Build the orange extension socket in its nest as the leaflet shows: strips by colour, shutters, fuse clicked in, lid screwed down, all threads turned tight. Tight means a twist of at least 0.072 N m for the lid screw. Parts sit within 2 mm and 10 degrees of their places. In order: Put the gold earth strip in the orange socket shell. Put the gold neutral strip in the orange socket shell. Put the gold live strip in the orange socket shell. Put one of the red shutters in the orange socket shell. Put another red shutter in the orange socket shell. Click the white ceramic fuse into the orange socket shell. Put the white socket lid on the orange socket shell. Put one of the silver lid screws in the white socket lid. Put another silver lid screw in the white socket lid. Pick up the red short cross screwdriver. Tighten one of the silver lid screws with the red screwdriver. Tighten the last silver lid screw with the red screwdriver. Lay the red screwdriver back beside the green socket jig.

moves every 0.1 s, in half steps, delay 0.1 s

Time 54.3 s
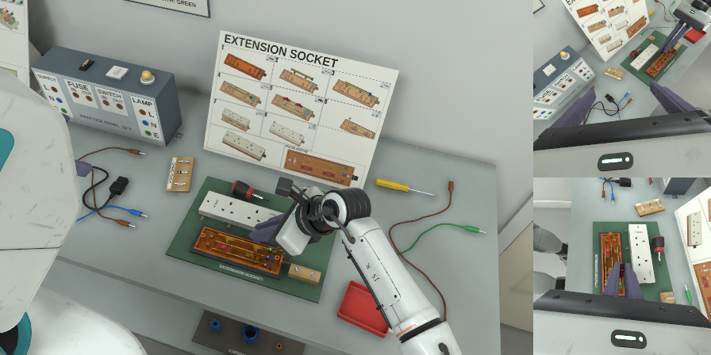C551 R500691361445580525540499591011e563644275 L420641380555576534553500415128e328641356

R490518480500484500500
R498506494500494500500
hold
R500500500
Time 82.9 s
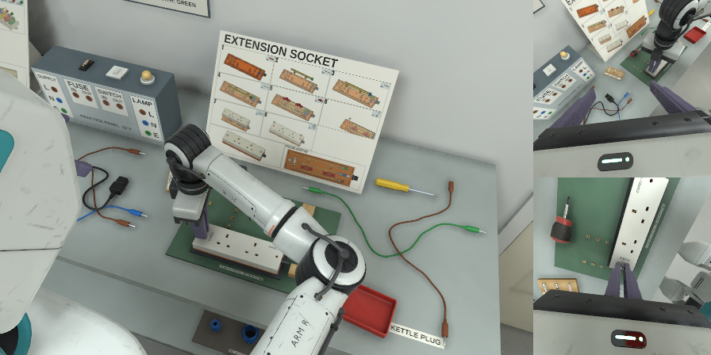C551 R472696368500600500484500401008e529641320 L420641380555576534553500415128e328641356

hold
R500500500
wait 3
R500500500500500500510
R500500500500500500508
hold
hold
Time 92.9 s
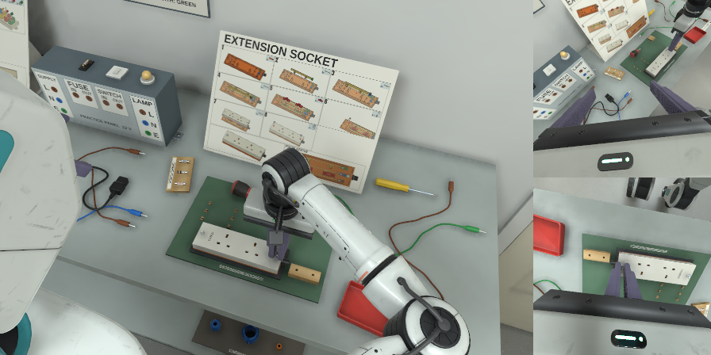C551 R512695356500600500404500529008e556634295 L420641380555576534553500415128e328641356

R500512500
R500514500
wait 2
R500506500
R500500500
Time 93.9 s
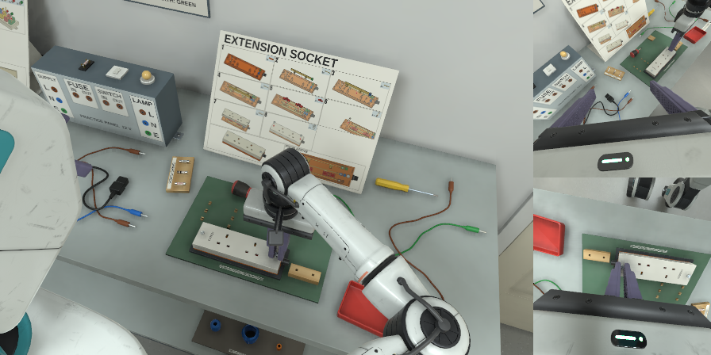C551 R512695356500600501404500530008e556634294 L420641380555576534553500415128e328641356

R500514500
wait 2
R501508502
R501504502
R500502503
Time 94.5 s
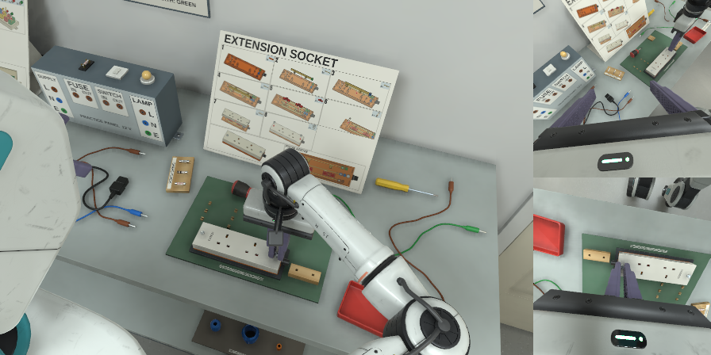C551 R512695356500600500404500530008e556634295 L420641380555576534553500415128e328641356

hold
R498502501
R497502500
R499502498500498500500
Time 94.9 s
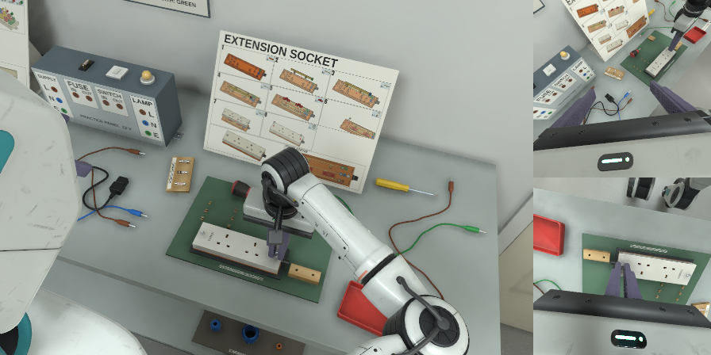C551 R512695356500600500404500530008e556634295 L420641380555576534553500415128e328641356

hold
R500502497
R502502499
R503502500
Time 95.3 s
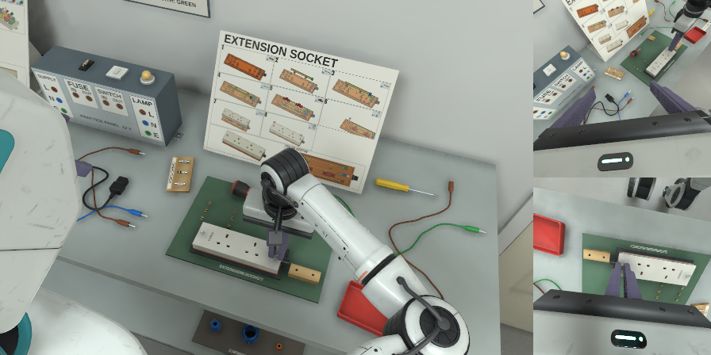C551 R512695356500600500404500529008e556634294 L420641380555576534553500415128e328641356

hold
R502502503
R500502503
R498506501
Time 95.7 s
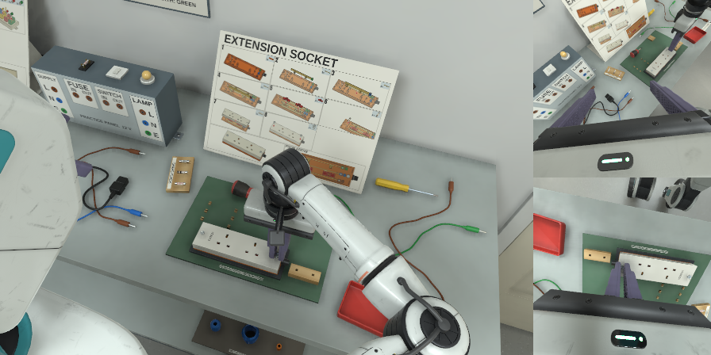C551 R513695356500600500404500529008e556635295 L420641380555576534553500415128e328641356

R497510500
hold
hold
R498504501500544500500
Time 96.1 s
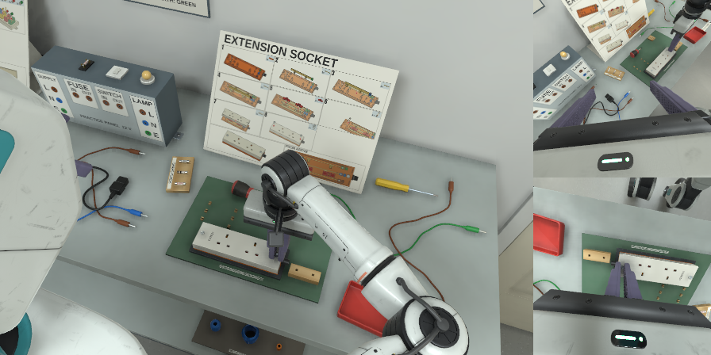C551 R512696356500600500404500529008e556635295 L420641380555576534553500415128e328641356

R498504501500586500500
R498504501501600502500
R498504501501602502500
R498504501500602500500
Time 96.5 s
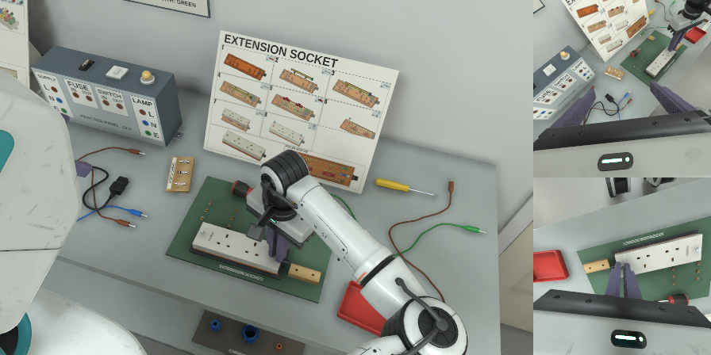C551 R513696356500600500438500578008e555636295 L420641380555576534553500415128e328641356

R498504501500602500500
R498504501501602502500
R498504501501602502500e500498500
R498504501500602500500
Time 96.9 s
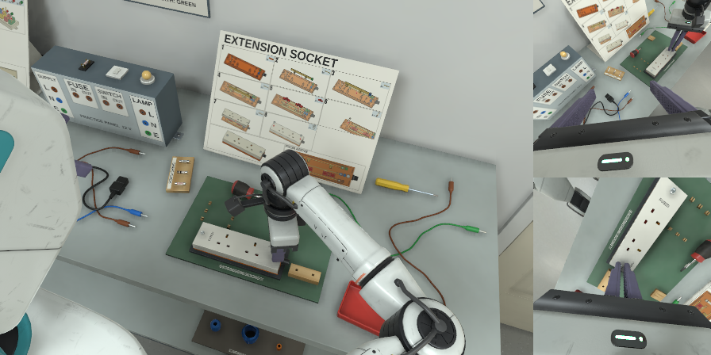C551 R513696356500600500509500600008e555636295 L420641380555576534553500415128e328641356

R498504501500604500500
R498504501503604500500
R498504501503602500500
R498504501500602500500
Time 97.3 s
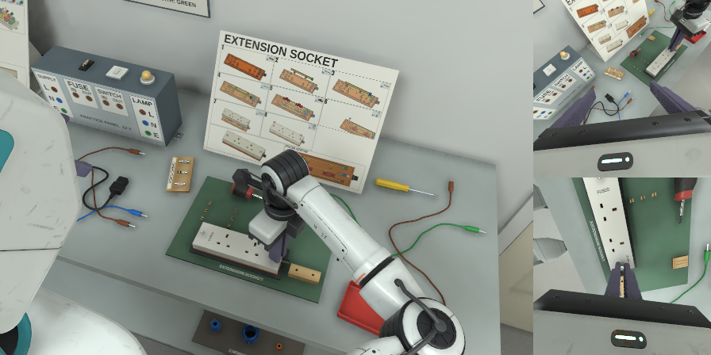C551 R513696356500600500577500564008e555637295 L420641380555576534553500415128e328641356

R498504501500602500500
R498504501501602502500
R498504501501602502500
R498504501500602500500
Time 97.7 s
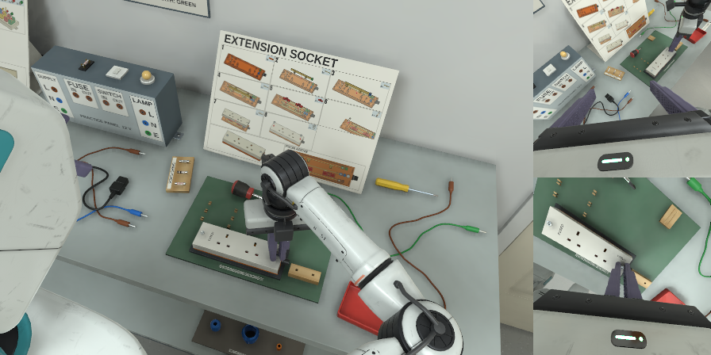C551 R512696356500600500600500493008e555639295 L420641380555576534553500415128e328641356

R498504501500602500500
R498504501500604500500
R498504501500604500500
R498504501500602500500
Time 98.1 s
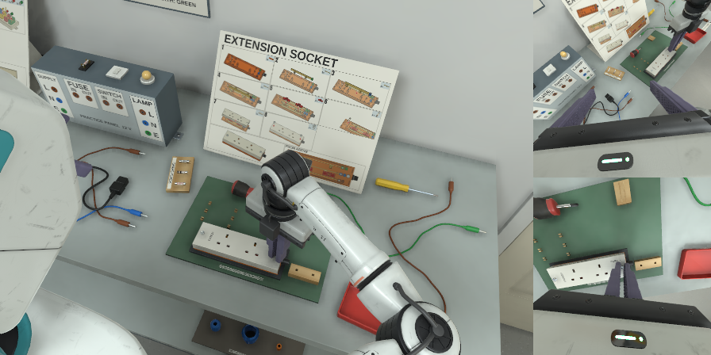C551 R512696356500600500566500425008e555640295 L420641380555576534553500415128e328641356

R498504501500602500500
R498504501501602502500e502502496
R498504501501602502500
R498504501500602500500
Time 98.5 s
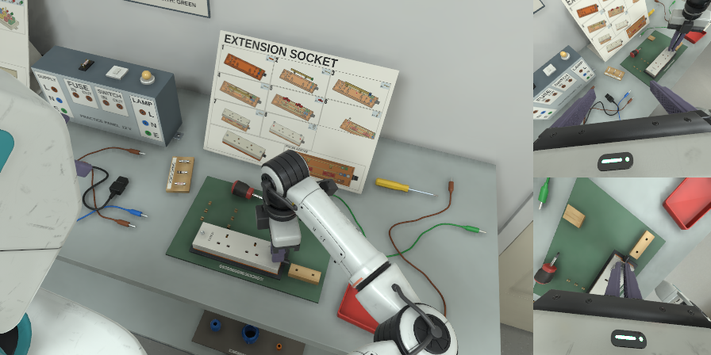C551 R512696356500600500496500400008e555641295 L420641380555576534553500415128e328641356

R498504501500596500500
R498504501500560500500
hold
R498504501500504500500
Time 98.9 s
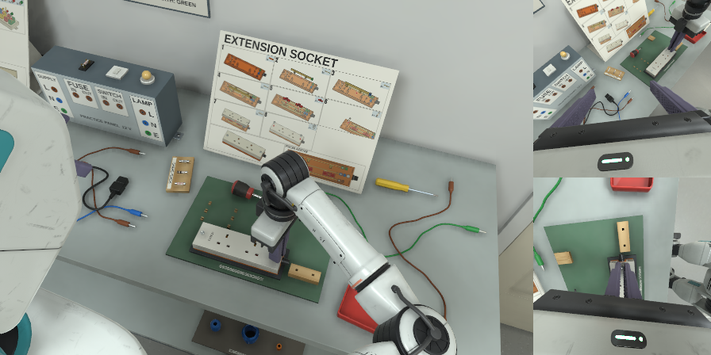C551 R512696356500600500444500417008e554642295 L420641380555576534553500415128e328641356

hold
hold
R500500500
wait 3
R500500500500500500510
R500500500500500500508
hold
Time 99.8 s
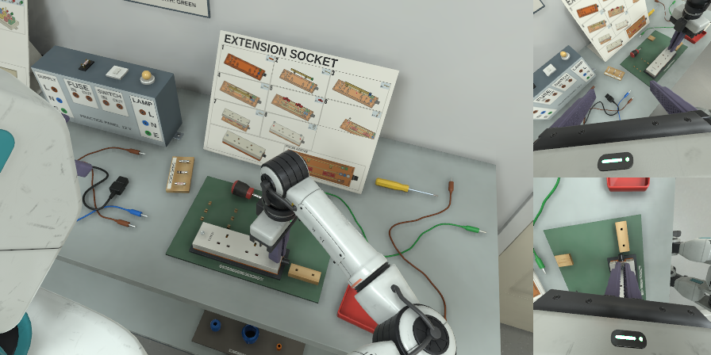C551 R512696356500600500444500417008e554642295 L420641380555576534553500415128e328641356

hold
L501500502500500500460
R500490500 L518504504498506501460
R498480501500498500534 L542508507497512502460
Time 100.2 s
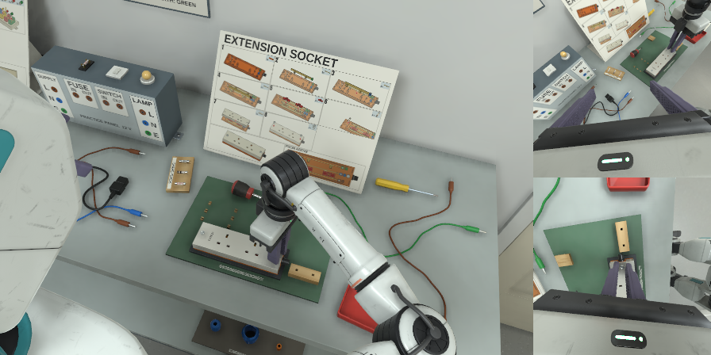C551 R512696356500600500444500417016e554641295 L420641380555576534552500415128e330641357

R501470504500482500500 L568518513498520504460
R503464508499462498500e498470511 L586530517498526504460
R505458511497436495500e494454519 L593538520500528503460
R505456514497416492500e496440515 L593542520500530503460
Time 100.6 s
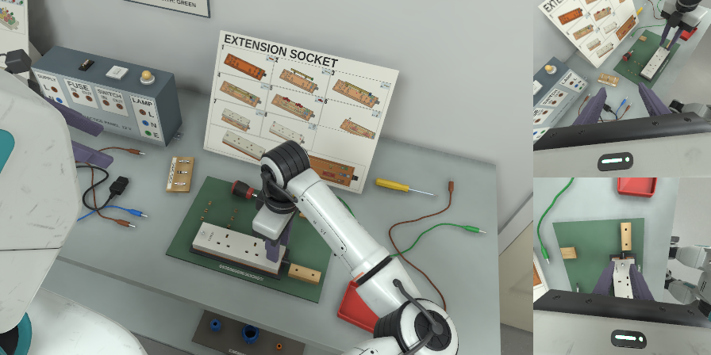C551 R513689357502600500462500408050e554635297 L436646383557579523538499407054e345645366

R506454515499408491500e495444513 L592544518500530503469
R508456514500406490500 L593544517500528503500
R506458515503404490500 L592546518500526503500
R506460515504406492500 L590546519501526504500
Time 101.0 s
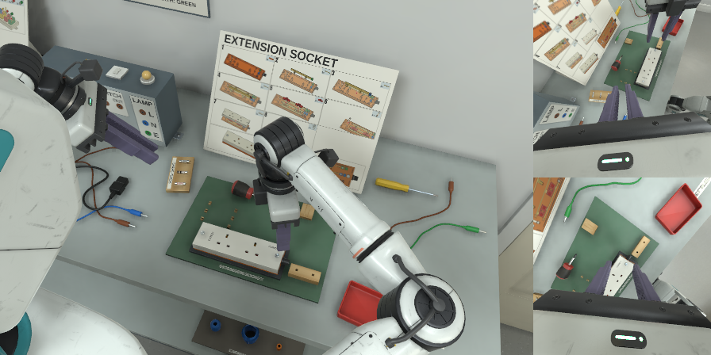C551 R514679360508600502531500405050e553626299 L456656387558581509516499401016e362649371

R508460514505406494500 L589548518501528504500
R508462514508406494500 L589550518500528503500
R506464515508408494500 L587552519500526503500
R506464515508410497500 L586552517502526503500
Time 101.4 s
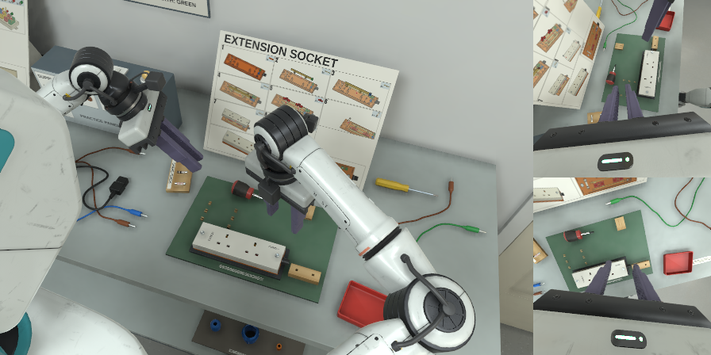C551 R516670363508599514586500448050e555623296 L476667391555583495495498400016e380649372

R506466515509410499500 L585554516502524503500
R508468514509412499500 L584556518501524502500
R505470514507414500500 L579562518501524502500
R506470515508416501500 L573564517504522502500
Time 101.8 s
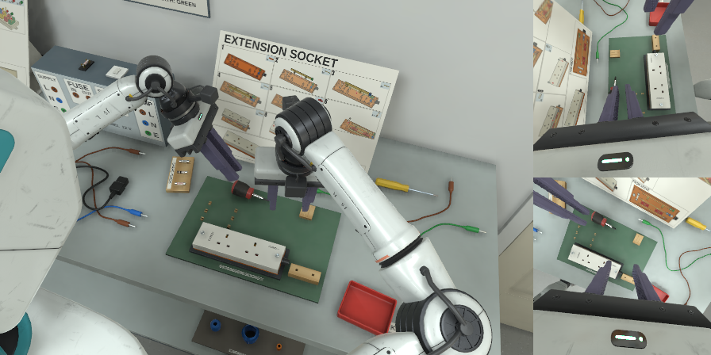C551 R517663367497598522599500514050e557623292 L494679394551585485475497403016e400645369

R505472514508416504500 L556560514504516502500
R506474513506416505500 L536550509503508500500
R505476514506418505500 L516534506502502499500
R505480514506418505500 L503514505
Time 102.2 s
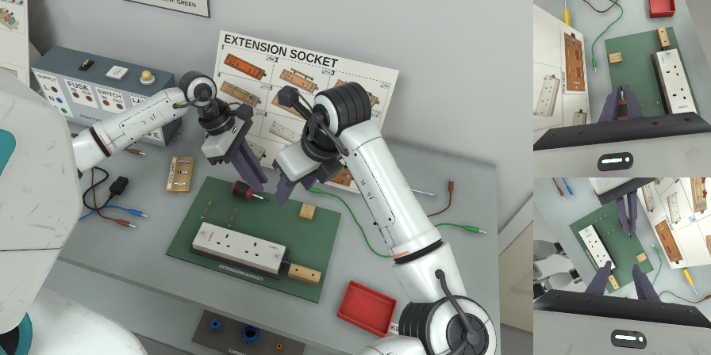C551 R518657370480596520571501570050e557623293 L505691396547586480465498406016e413643364

R505490511503430505500
R503500508502450503500
R501502504503472500500 L501500502500500500500
hold
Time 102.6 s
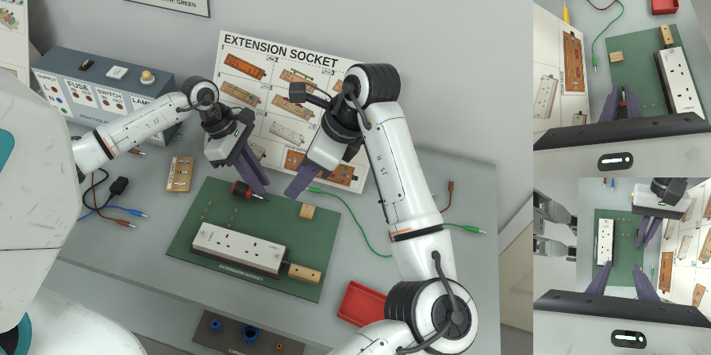C551 R519655372469595510533500594050e553623298 L505692397548586481465498406016e413643364

R500500500500498500500
hold
L500500500
hold
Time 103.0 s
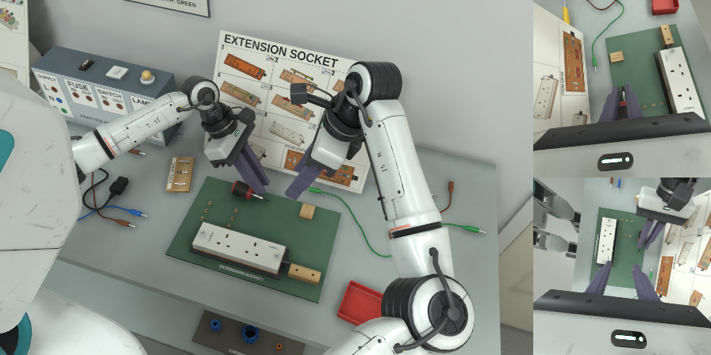C551 R519655372469595510531500595050e553623298 L505692397548586481465498406016e413643364

L499518498502502499500
L499542498
L499546498503502500500
L500530500
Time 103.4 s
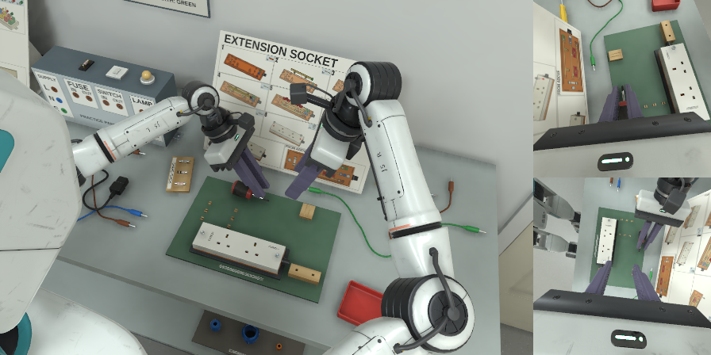C551 R519655372469595510531500595050e553623298 L505698396548586481464499407016e413646364

L499516498
L500506500
hold
L500498500500500500484
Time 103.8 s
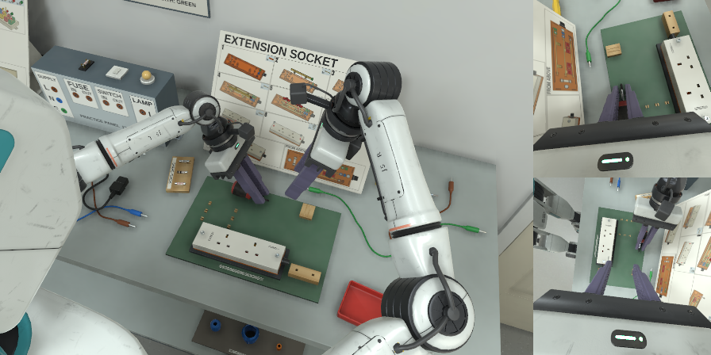C551 R519655372469595510531500595050e553623298 L505701396548586481463500407016e413647363

hold
hold
hold
hold
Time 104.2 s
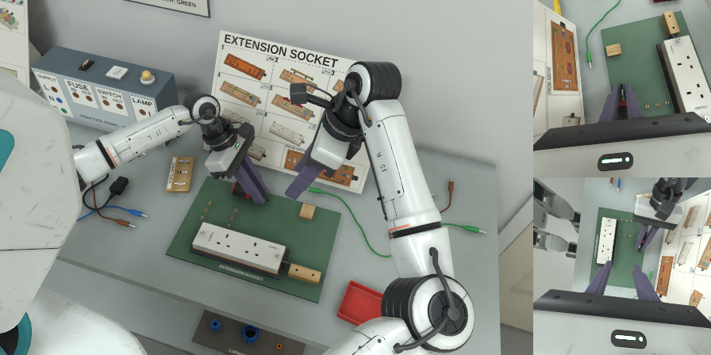C551 R519655372469595510531500595050e553623298 L505701396548586481463500407006e413647364

hold
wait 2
L500486500
L500472500497496500500
L500462497490484503500
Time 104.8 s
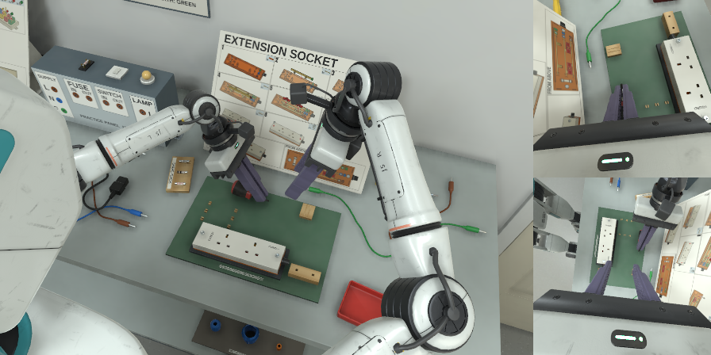C551 R519655372469595510531500595050e553623298 L505699396548586481464500407005e412646364

L500464490480468507500
L500466486471446511500
L499470481462428515500e485512503
L498478480454420515500
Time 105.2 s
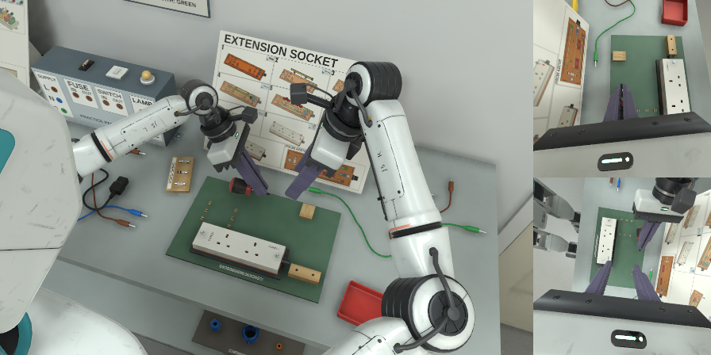C551 R519655372469595510531500595050e553623298 L505691394548586482495482402005e410646365

L499482481454420515500
R500500500 L499484481454420515500
L498486480454420515500
L498488480454420515500
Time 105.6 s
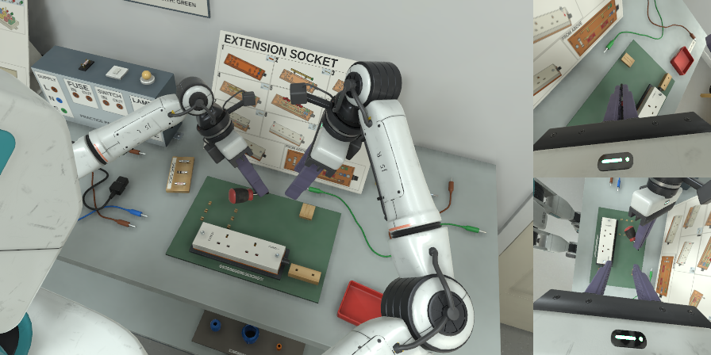C551 R519655372469595510531500595050e553623298 L504687390550585482554454429005e407649366

L499488481453422516500
L499488481452422515500
L498488480453420514500e495518496
L496490481454420515500e497522492
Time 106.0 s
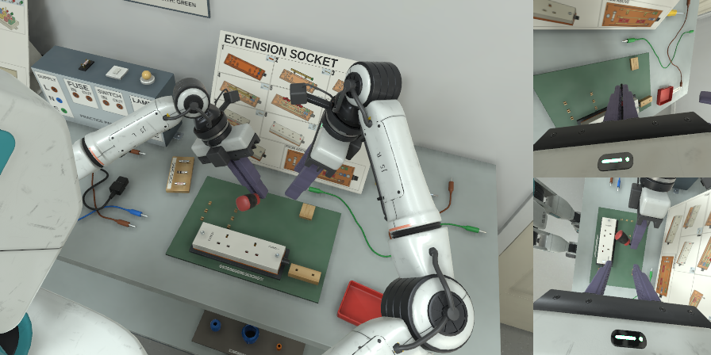C551 R519655372469595510531500595050e553623298 L504684385551584482585447491005e406652365

R497500500 L498492480452422515500
R482502506 L500492480452422515500
R467500512 L499492481452422515500
R465500510 L498492480452422515500
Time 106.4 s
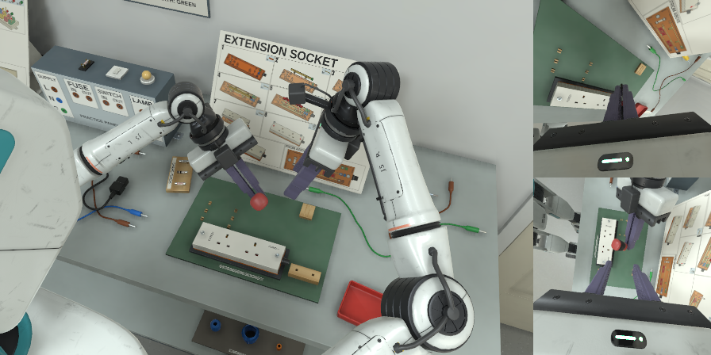C551 R517655373469595510531500595050e552623300 L504682381551584483575466557005e405655364

R476500507 L498492480453424514500
R488500504 L498492484462438512500
L499496488471456508500
L501498494483476504500
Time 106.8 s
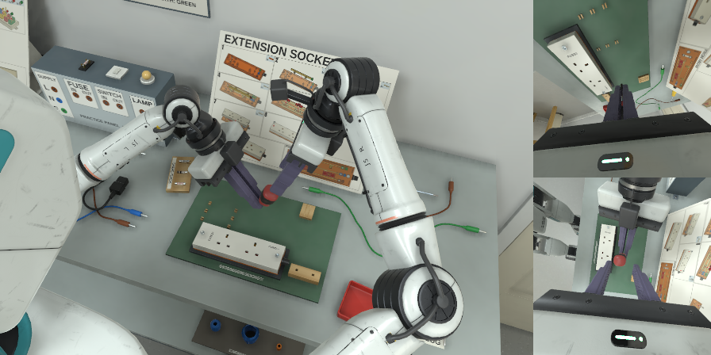C551 R512655374469595510531500595050e551623302 L503681377552584483537495593005e406658363

hold
hold
R491528501501502502500
R482556506501506502500
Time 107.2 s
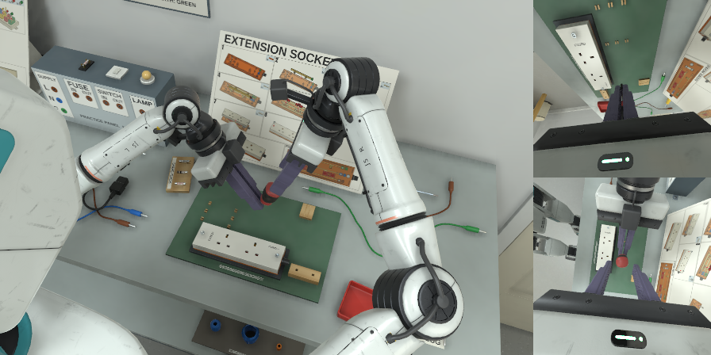C551 R512656374469595510531500595050e551624301 L503681377552584483531500595005e406658363

R480568507e505528494
R479566508e500526500
R482550506e498524501
R488532504e500512500
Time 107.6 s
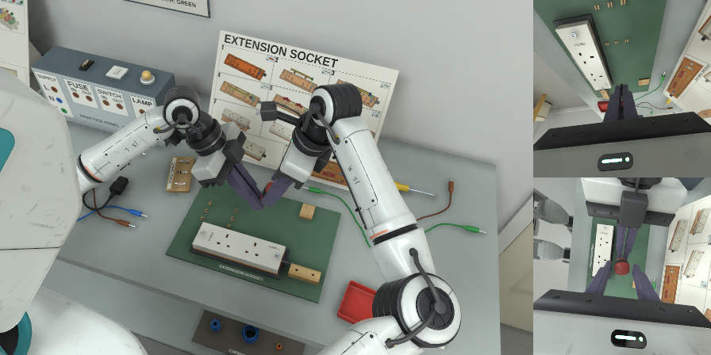C551 R507670376469594511533500594050e552630301 L503681377552584483531500595005e406658363

R496516501
hold
hold
R500500500500500500460
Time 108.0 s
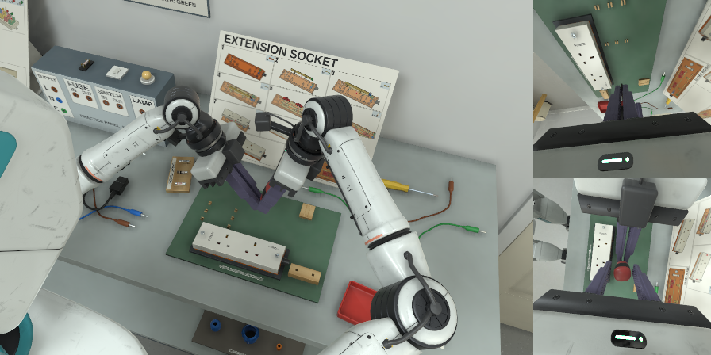C551 R506673376469594511533500594050e552631301 L503681377552584483531500595005e406658363

R500500500500500500460
R500500500500500500460
R500500500500500500460
R500500500500500500490
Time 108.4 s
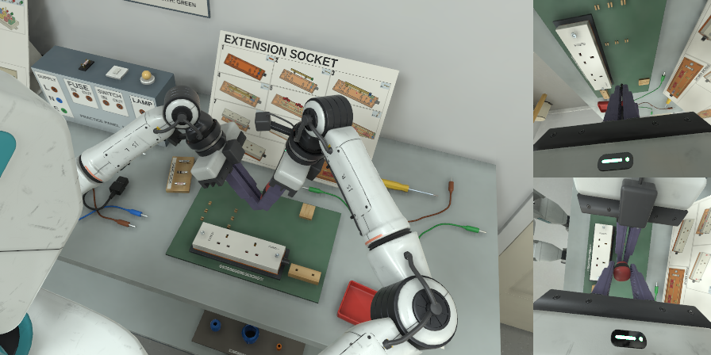C551 R506673376469594511533500594035e552631301 L503681377552584483531500595005e406658363

R500500500500500500490
R500500500500500500490
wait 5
L500500500500498500515
hold
L500500500500500500500
hold
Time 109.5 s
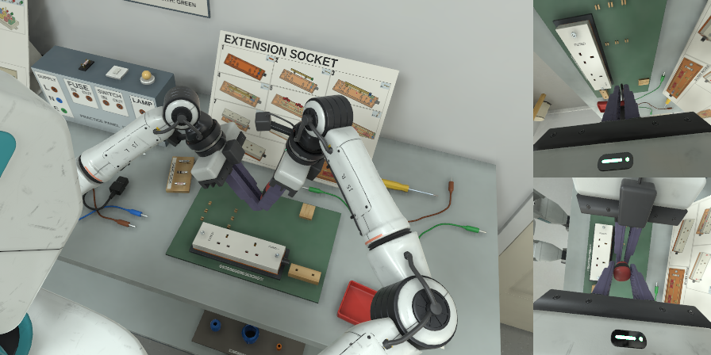C551 R506673376469594511533500594035e552631301 L503681377552584483530500595020e406658363

L491488501
L477464506
L467460509508510497500
L464482508519526492500
